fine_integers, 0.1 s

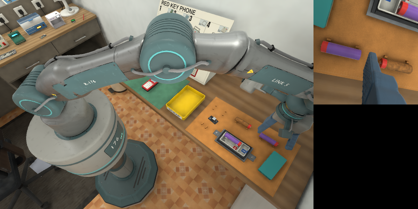R 739 132 53, -11 5 -99, -86 49 12, 79. Base. Camera 485 -205 627, -24 53 -81, 96 25 -11
73895,13245,5309,15495,-26531,-1513,7912,0,0,0

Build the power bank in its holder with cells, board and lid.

74446,13587,5276,15534,-26583,-1530,7914,13,-6,2
